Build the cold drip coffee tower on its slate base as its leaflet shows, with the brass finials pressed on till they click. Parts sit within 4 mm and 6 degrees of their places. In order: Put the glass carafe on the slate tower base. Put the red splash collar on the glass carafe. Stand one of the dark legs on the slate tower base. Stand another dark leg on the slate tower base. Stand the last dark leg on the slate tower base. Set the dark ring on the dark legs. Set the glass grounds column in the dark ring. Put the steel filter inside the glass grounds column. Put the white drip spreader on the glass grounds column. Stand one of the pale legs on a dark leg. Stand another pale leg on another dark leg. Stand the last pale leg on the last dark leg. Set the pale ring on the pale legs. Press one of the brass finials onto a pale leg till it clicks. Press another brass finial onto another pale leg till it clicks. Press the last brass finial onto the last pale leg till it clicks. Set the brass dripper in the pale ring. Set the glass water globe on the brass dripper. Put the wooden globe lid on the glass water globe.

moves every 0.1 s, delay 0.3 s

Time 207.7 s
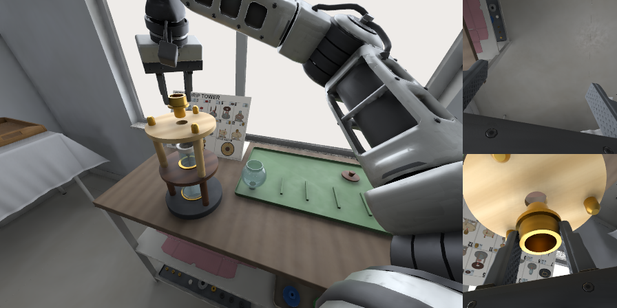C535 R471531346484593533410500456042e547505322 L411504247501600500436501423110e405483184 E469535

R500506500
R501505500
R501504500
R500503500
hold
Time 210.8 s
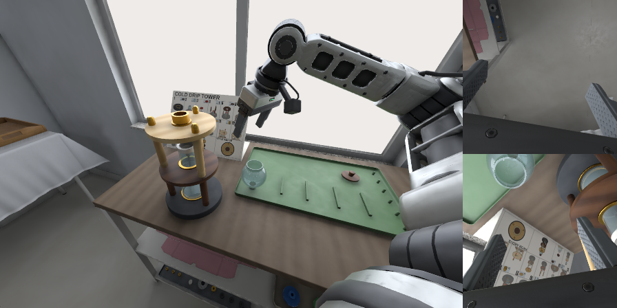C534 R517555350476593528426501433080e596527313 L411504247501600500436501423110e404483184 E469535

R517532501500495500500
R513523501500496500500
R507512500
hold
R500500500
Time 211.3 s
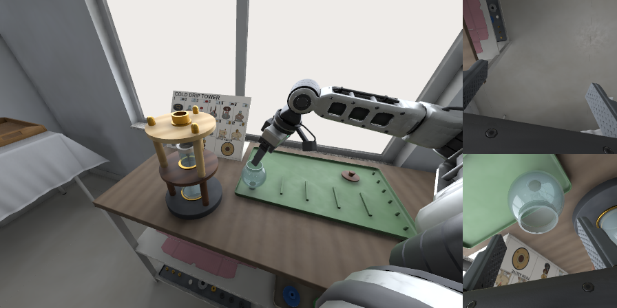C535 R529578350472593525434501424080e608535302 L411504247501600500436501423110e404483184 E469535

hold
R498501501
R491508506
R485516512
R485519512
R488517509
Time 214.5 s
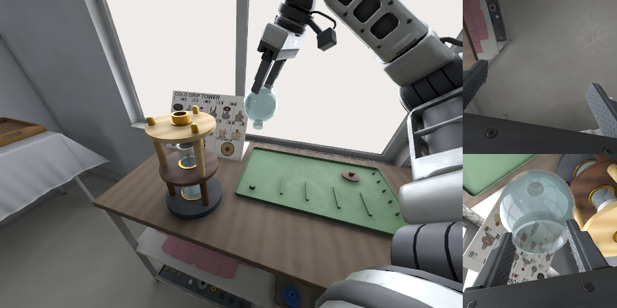C534 R523524355471593522439500420056e590517314 L411504247501600500436501423110e404483184 E469535

R451480492501496500500
R450482491501495500500e459479501
R449485490500495501500e459481499
R450490491500496501500e459485498
R455498492500497500500
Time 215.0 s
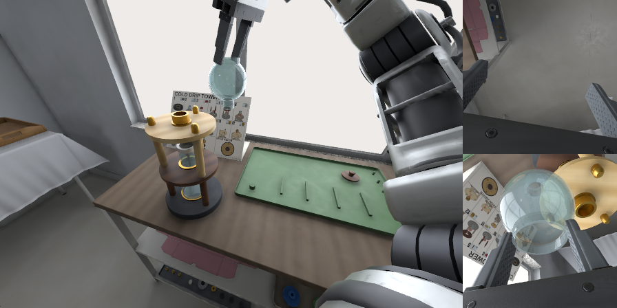C535 R499509351470593520446501416056e569505319 L411504247501600500436501423110e405483184 E469535

R462503493501497500500
R471504495
R480503497500498501500
R490502498
hold
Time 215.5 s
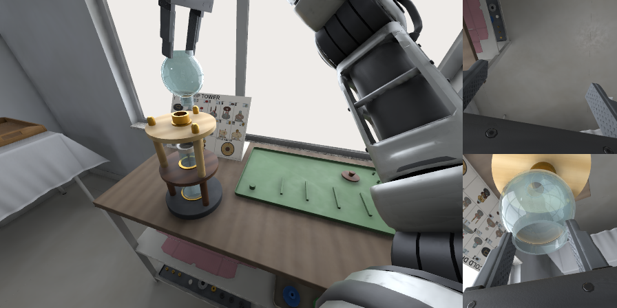C535 R474507347469593518452501412056e549498318 L411504247501600500436501423110e405483184 E469535

hold
hold
R500505500
R500509500
R501509501
R501507500
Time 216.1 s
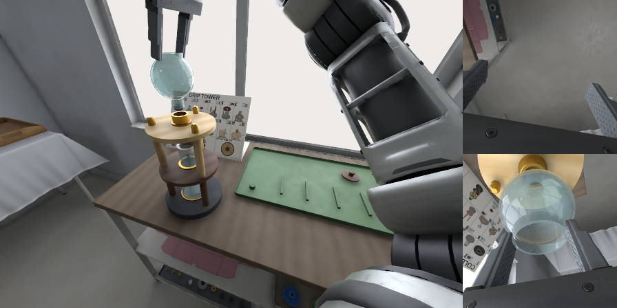C535 R471508346468593517453500412056e544498318 L411504247501600500436501423110e404483184 E469535

R500506500
R500506500
R500505500
R500503500
hold
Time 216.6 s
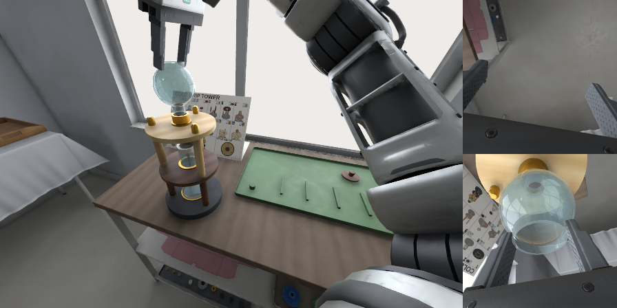C535 R471512346468593518453500412056e546501320 L411504247501600500436501423110e404483184 E469535

hold
hold
R501505500
R501510500
R501509500
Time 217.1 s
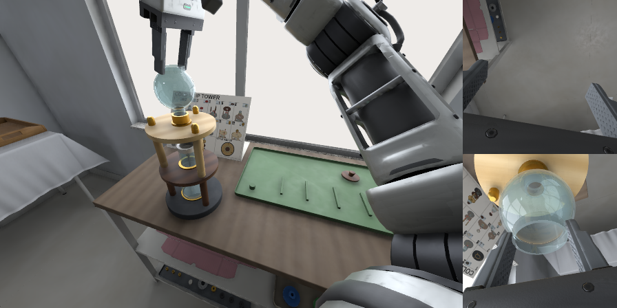C535 R471514346468593517453500412056e547502320 L411504247501600500436501423110e404483184 E469535

R500505500500500500518
R500502500
hold
hold
R500499500
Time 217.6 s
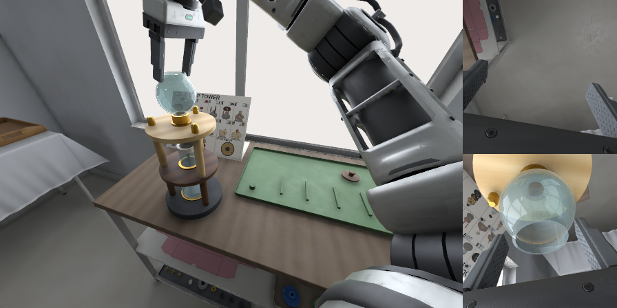C534 R471518346468593518453500412074e548504322 L411504247501600500436501423110e404483184 E469535

R500492500
R503484500e497489494
R516480501500501500500e508489494
R532481503501503500500
R545493505501504501500
R550509505501503501468
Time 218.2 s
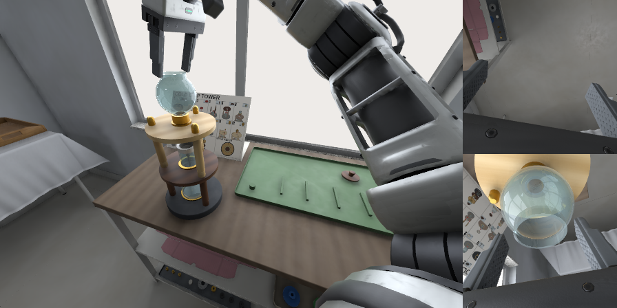C535 R471514346468593518453500412074e548502320 L411504247501600500436501423110e405483184 E469535

R549521505500503501500
R547526504500503501500
R546528504500504500500e547523493
R546529505500504500500e545522489
R545529504500503500500
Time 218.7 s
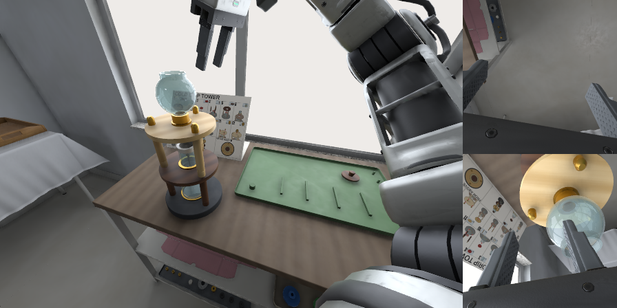C535 R494514348467592521448501414042e568506320 L411504247501600500436501423110e404483184 E469535

R545530504501503501500
R546530504501503501500
R546529504500503500500
R545529505500504500500
R545529505500504501500
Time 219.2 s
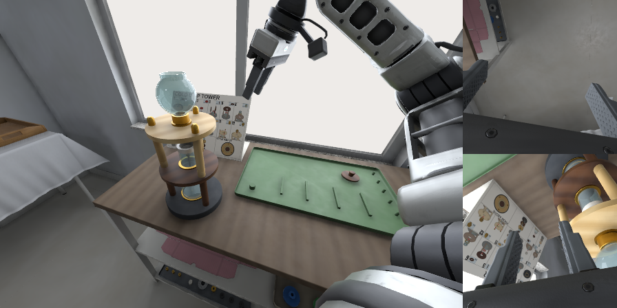C535 R519530351467591524443501418042e592520314 L411504247501600500436501423110e404483184 E469535

R546529504501503501500
R546529504501503500500
R546529504501504500500
R545529505500504501500e517516467
R545530504500503501500e515515468
